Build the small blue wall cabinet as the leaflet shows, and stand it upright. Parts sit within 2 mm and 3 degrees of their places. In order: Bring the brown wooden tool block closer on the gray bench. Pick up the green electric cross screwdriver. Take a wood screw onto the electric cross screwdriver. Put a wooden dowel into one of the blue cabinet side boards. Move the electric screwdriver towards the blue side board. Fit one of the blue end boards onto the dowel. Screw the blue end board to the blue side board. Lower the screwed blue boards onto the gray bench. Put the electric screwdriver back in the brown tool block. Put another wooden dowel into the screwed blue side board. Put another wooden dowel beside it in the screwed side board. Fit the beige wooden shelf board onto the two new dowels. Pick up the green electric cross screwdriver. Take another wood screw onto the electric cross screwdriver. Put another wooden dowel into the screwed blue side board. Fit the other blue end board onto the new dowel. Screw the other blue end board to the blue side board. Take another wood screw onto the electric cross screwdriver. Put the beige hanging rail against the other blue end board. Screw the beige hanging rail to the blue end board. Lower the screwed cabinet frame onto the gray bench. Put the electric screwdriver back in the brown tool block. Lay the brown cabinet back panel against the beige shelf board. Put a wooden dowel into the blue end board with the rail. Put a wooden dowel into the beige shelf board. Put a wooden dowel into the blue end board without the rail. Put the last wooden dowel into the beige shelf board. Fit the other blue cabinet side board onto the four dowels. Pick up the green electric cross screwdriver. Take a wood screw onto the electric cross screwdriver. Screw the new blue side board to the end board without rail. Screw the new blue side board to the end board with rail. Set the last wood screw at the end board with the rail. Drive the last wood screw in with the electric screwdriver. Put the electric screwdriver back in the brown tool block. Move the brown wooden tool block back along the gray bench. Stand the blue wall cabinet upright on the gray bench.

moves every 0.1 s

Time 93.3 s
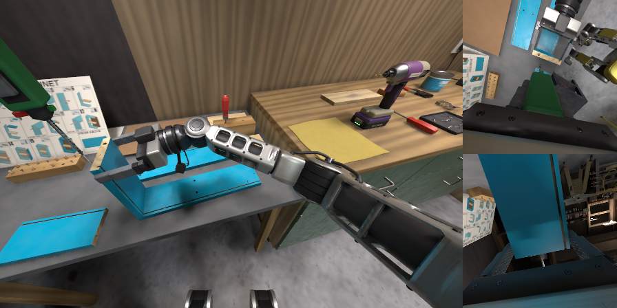C544 R428563311406511468533501405105e544566299 L418523310499600500543501410042e393478243 E500544

R500526501
hold
hold
hold
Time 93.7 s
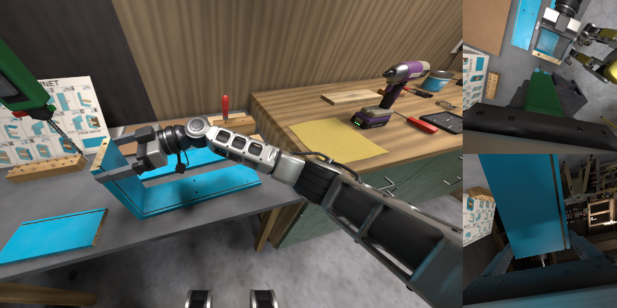C544 R428563311406511468533501405105e544566298 L418523310499600500543501410042e393478243 E500544

hold
hold
R500520501
R501513500
R504500501500500496500
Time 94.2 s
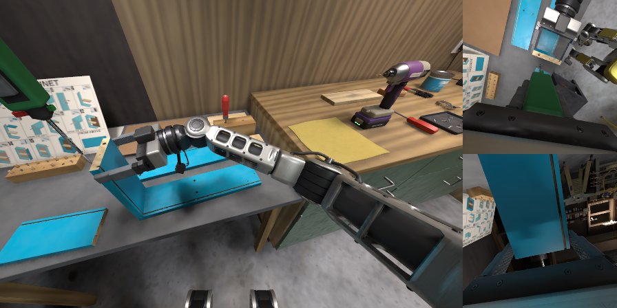C544 R428563310406511468533501405105e544566298 L418523310499600500543501410042e393478242 E500544

R509486502499500499500
R517469504498500504500e516491506
R523457506498500509500
R527458508497500510500
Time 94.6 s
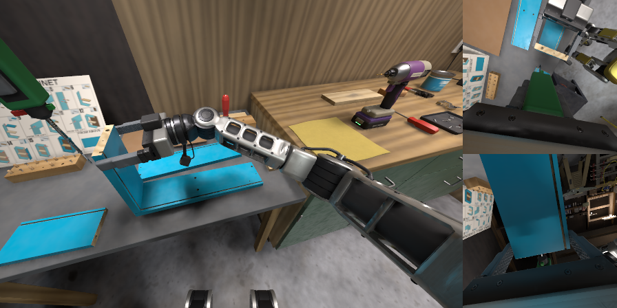C544 R435552312405504468532500405105e551564299 L418523310500600500543500410042e394477242 E500544

R528461509497500511500
R530463510497500511500
R531464510497500511500e515503498
R533466510496499511500e515503498
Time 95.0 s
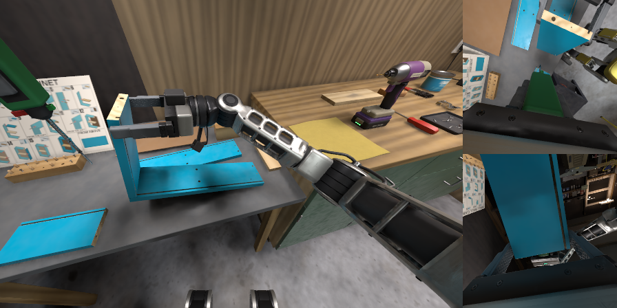C544 R447537316406486468532500405105e557567298 L418523310500600500543500410042e394478242 E500544

R534467511496500511500e514504497
R535469511497500511500
R537470512497500512500e506511492
R538472512496500512500e503513492
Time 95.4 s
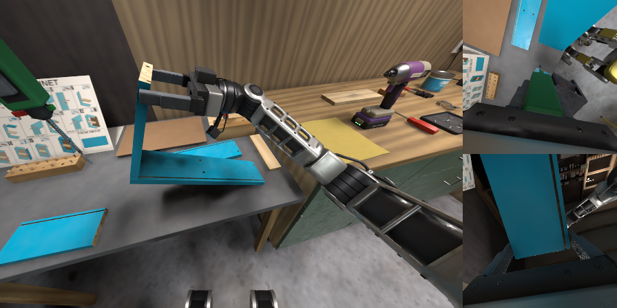C544 R460525321410470469533500405105e562571296 L418523310500600500543500410042e394477242 E500544

R539474512496500512500e499514491
R540476513496500512500e498513491
R540478513496500512500e495512491
R541480514496500513500e495511493
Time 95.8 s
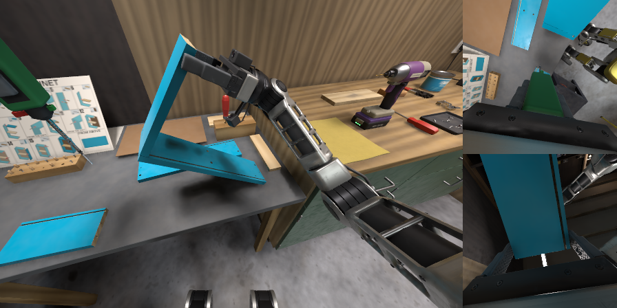C544 R480514327417452472532500405105e562576292 L418524310500600500543500410042e394478242 E500544

R542482514496500513500e492511493
R543484514496500513500e491509494
R544486514496500513500e489508494
R544488515496500514500e490506495
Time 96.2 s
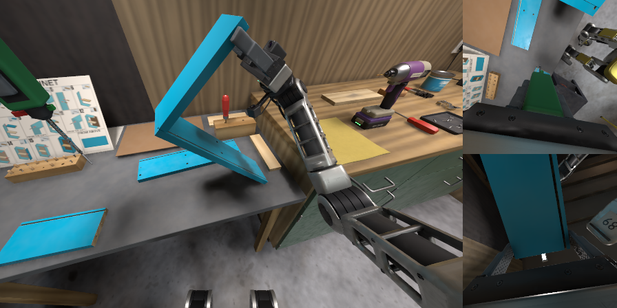C544 R499507333427437475532500405105e560579289 L418523310500600500543500410042e394478242 E500544

R544491515496500514500e488505496
R545493515496500514500e484504497
R545496515495500513500e485503498
R545498516495500513500e487501499
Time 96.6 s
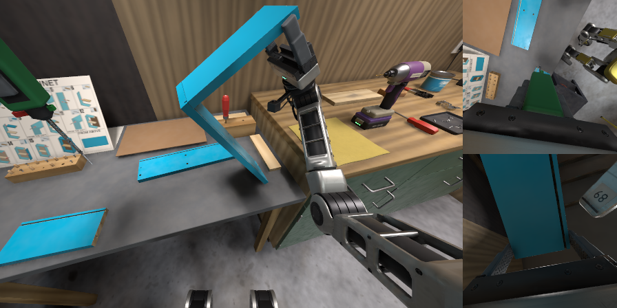C544 R518504340439424478532501405105e556581289 L418524310500600500543500410042e394478242 E500544

R545501516495500513500e490499501
R546504516495500513500e491498502
R546506516495500513500e493497502
R545509516495500513500e494496503
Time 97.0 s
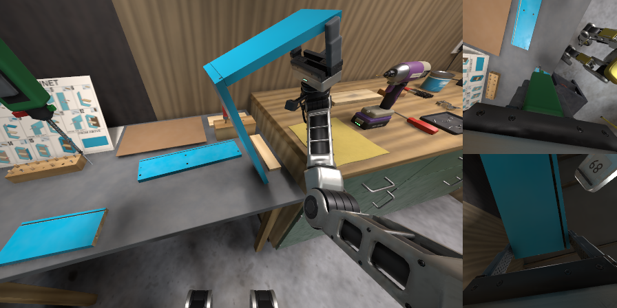C544 R538505347454413483532501405105e552579290 L418524310500600500543500410042e394478242 E500544

R544511516495500513500e496495504
R544514515495499512500e497495505
R544516515495499512500e499494505
R542519515495499512500e501493506
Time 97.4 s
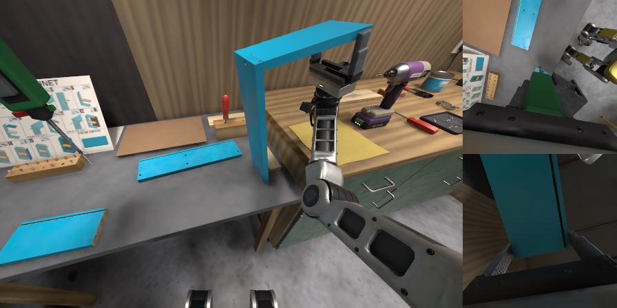C544 R557509353471405488532502405105e552576292 L418524310500600500543500410042e394478242 E500544

R540521515495500511500e504492506
R531519512496499509500
R521514509497499506500
R511507505498500502500
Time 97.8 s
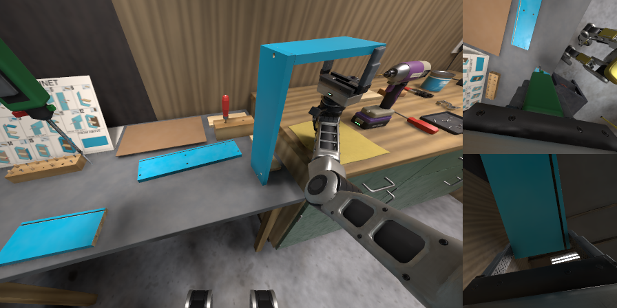C544 R571516358485401493532502405105e554573295 L418523310500600500543500410042e394478242 E500544

hold
hold
R498501500
L502499501
L512499503
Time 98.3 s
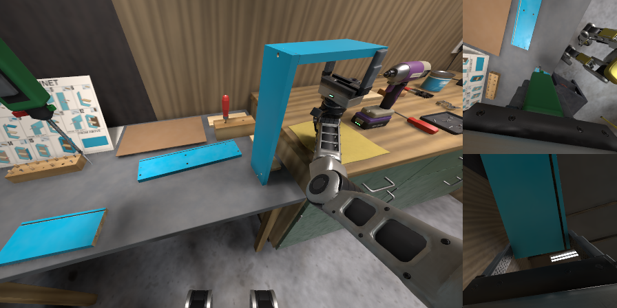C544 R572517358486401494532502405105e554573295 L418523310500600500543500410042e394477242 E500544

L525500506e505499513
L538501509502501496500e502503520
L544502512504501491500e499506518
L539500510508501482500e488513507
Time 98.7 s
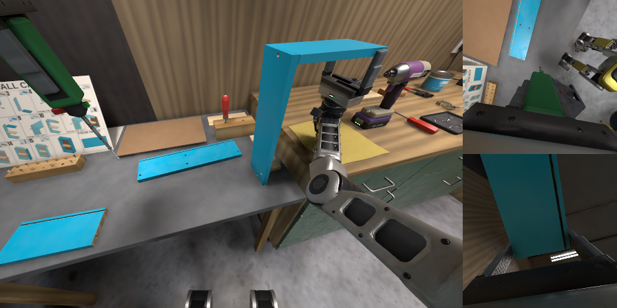C544 R572517358486401494532502405105e554573295 L432524314505600503542501409042e395478249 E500544

L529499508511502474500
L522497506513502470500
L520497506514502469500e468537485
L520495505514503468500
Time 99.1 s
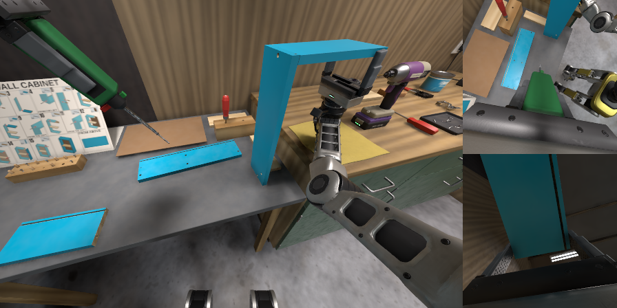C544 R572517358486401494532502405105e554573295 L442524316539591517541500409042e384490245 E500544

L519494505513503468500
L518494505512503468500
L518493504512503468500
L517493503512503468500
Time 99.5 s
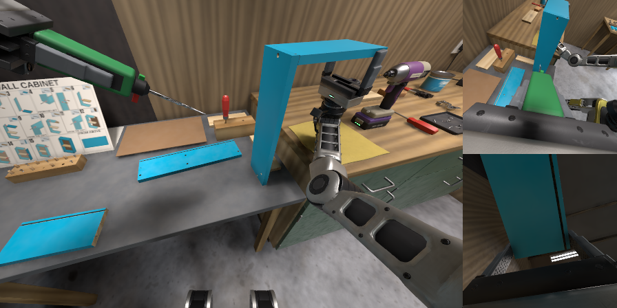C544 R572517358486401494532502405105e554573295 L452522319579554530536500407042e374510242 E500544

L516492503512502469500
L516492503511502471500
L518494504509502474500
L528498507506501482500
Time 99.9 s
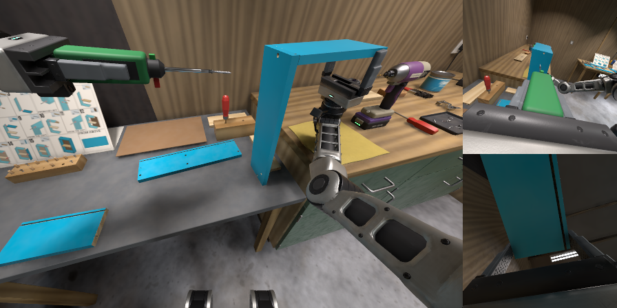C544 R572517358486401494532502405105e554573295 L458519320593516533533500406042e371522241 E500544

L539501509504500490500
L541504507
L532505505500500499500
L517502502
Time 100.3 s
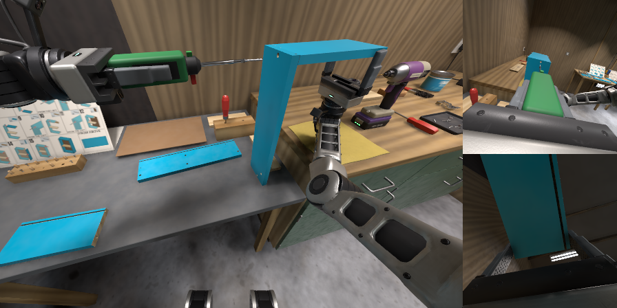C544 R572517358486401494532502405105e554573294 L474520324594502533533500406042e374515252 E500544

L506500500
hold
hold
hold
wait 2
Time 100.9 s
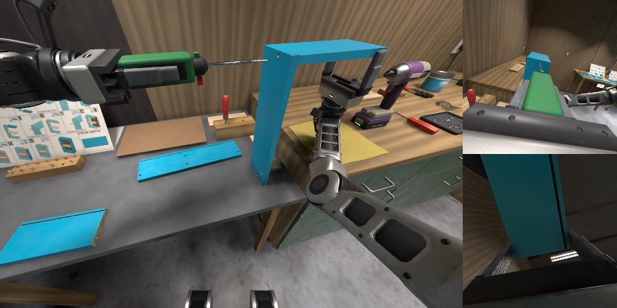C544 R572517359486401494532501405105e554573295 L476520324594502533533500406042e375515253 E500544

R499502501 L504497502
R501503502499499500500 L508495504
L510495505
L509495504500501500500
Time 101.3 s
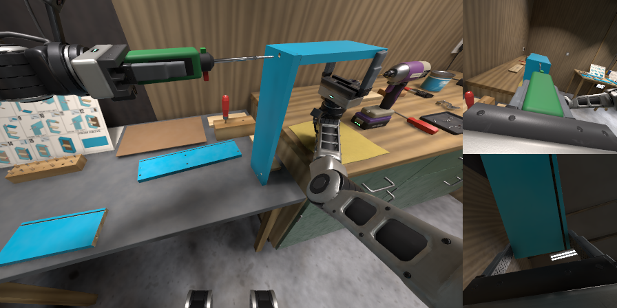C544 R573518359487401494532502405105e554573295 L479519325594502533533500406042e376513256 E500544

L506496502
L503499501500500500500
L501500501
L503499501
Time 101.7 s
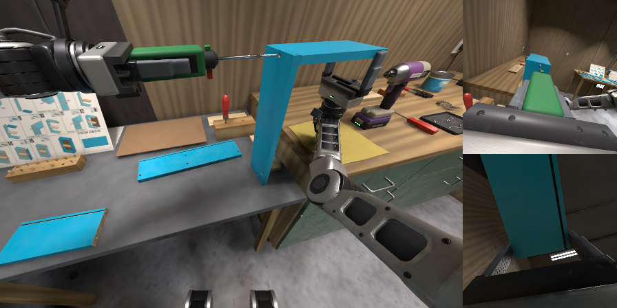C544 R573518359487401494532502405105e554573295 L481518326595502532532500405042e377512258 E500544

L506499502
L508500502
L508500502
L508499503
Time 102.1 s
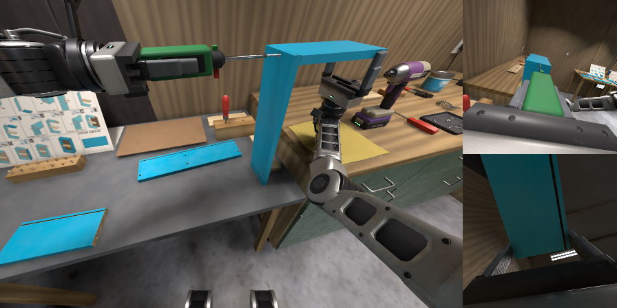C544 R573518359487401494532501405105e554573295 L484518327595502532532500405042e378512261 E500544

L506499502
L504499502
L502499501
hold
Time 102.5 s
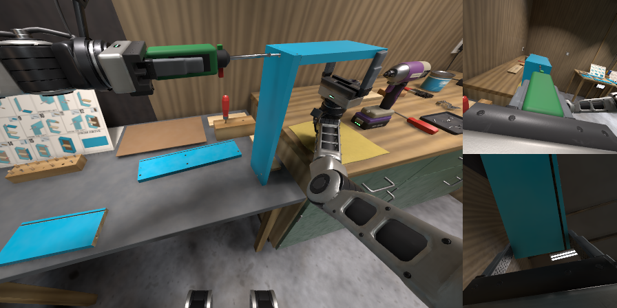C544 R573518359487401494532501405105e554573295 L486518328595502532532500405042e379511263 E500544

hold
hold
hold
hold
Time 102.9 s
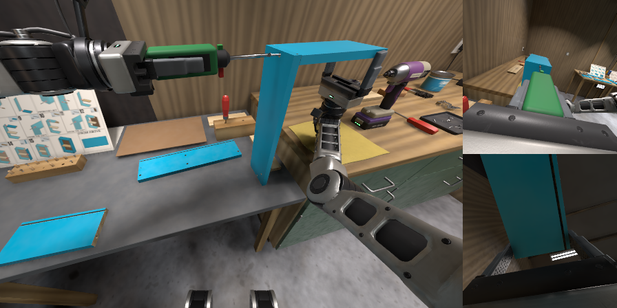C544 R573518359487401494532501405105e554573295 L486518328595502532532500405042e379511263 E500544

L501500500
L503500501
L504499501
L504499501
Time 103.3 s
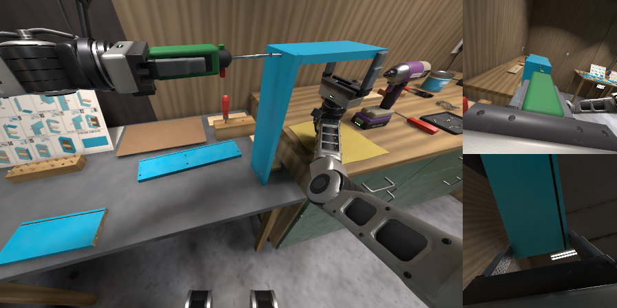C544 R574518359488401495532501405105e554573295 L486518328595502532532500405042e380511263 E500544

R497500500500500498500 L504499501
hold
hold
L503499501
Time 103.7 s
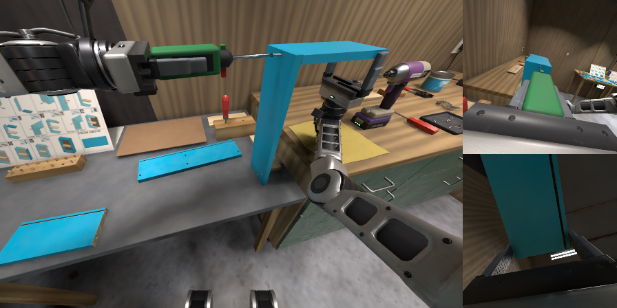C544 R574518359488401495532501405105e555573295 L487518328595502532532500405042e380511264 E500544

hold
hold
L503499500
hold
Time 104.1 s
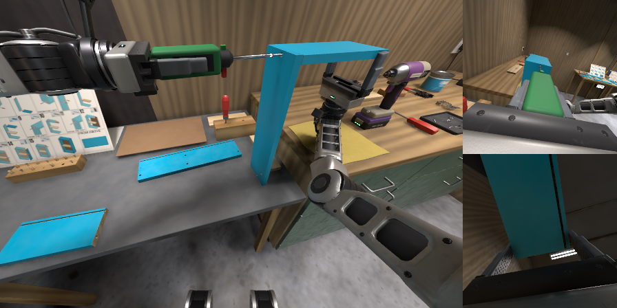C544 R574518359488401495532501405105e555573295 L487518328595502532532500405042e380511264 E500544

hold
hold
hold
R493499499 L503499501
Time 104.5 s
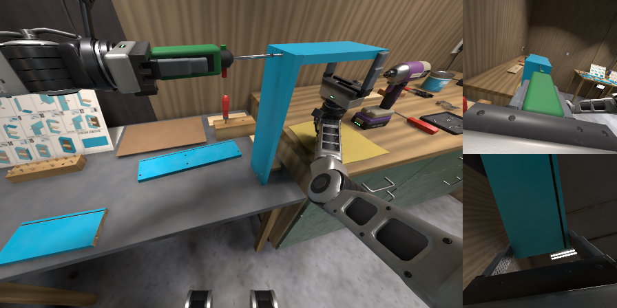C544 R574518359488401495532501405105e555573295 L487518328595502532532500405042e380511264 E500544

R492499499 L504499501
R491499499
R489499498 L505498501
R488499498 L506498501
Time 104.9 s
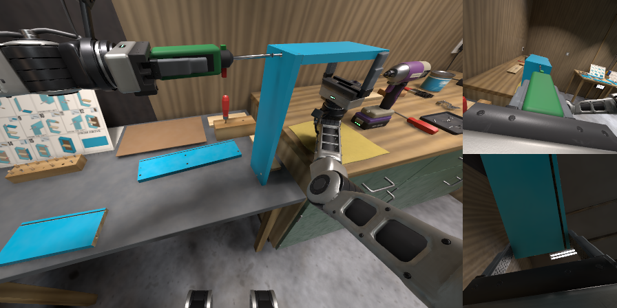C544 R574518359488401495531501405105e554573294 L487518328595502532532499405042e380511264 E500544

hold
R488498499 L507499501
hold
hold
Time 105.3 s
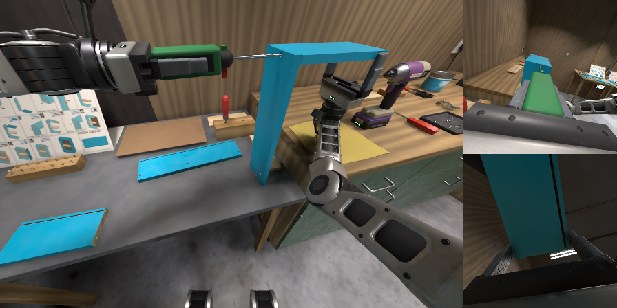C544 R574518359489401495531501405105e554573294 L487518328595502532532499405042e380511264 E500544

hold
hold
hold
L507498502
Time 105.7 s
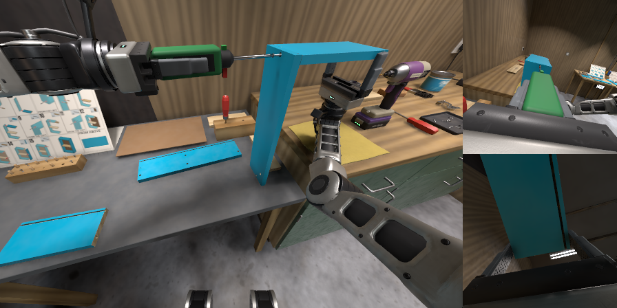C544 R574518359488401495531501405105e554573294 L487518328595502532532499405042e380511264 E500544

L508498502
L509498502
hold
L509499502
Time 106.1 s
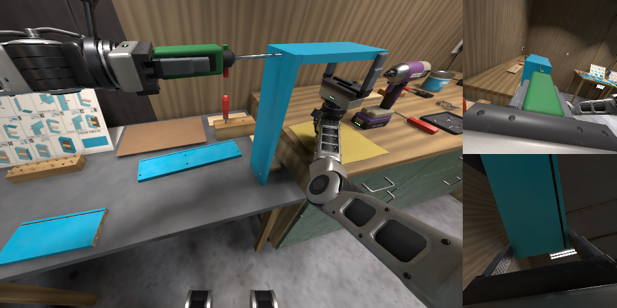C544 R574518359489401495531501405105e554573294 L488518329595503532532499405042e381511265 E500544

hold
L509499502
hold
L509498501
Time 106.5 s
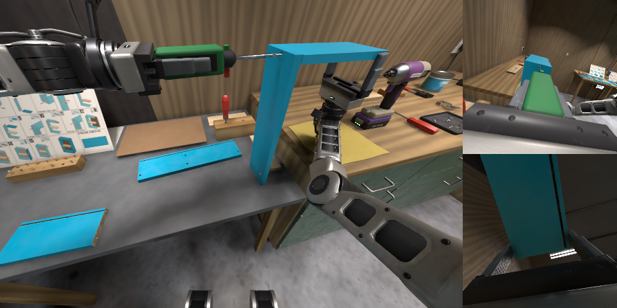C544 R574518359489401495531501405105e554573294 L488518329595502532532499405042e381511266 E500544

L509498501
R487497498 L509498502
L509498502
L509498502
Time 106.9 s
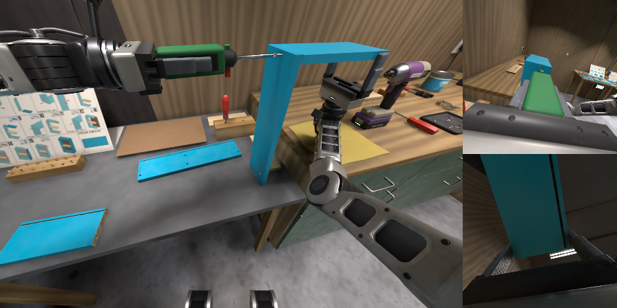C544 R574518359489401495531501405105e554573294 L489518329595503532532499405042e381511266 E500544

hold
L509499501
L509499501
L509498502
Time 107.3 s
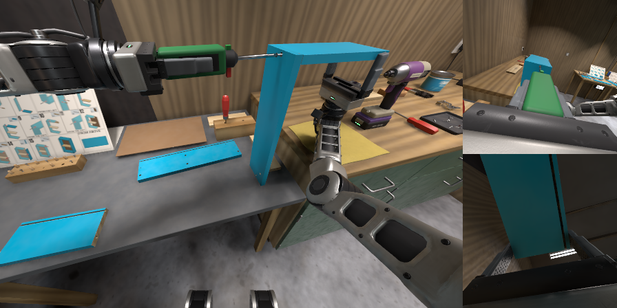C544 R574518359489401495531501405105e554573294 L489518329595502532532499405042e381511266 E500544

L509498502
hold
L509498501
L509498501
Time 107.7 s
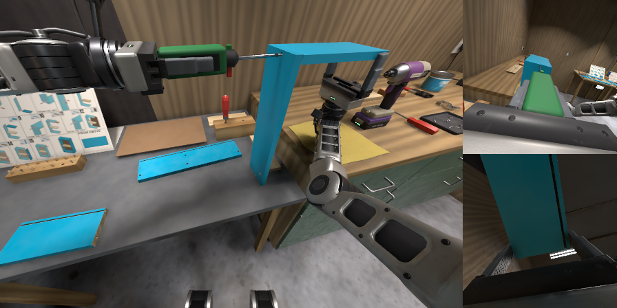C544 R574518359489401495531501405105e554573294 L490518329595503532532498405042e381511267 E500544

hold
hold
hold
L509498502
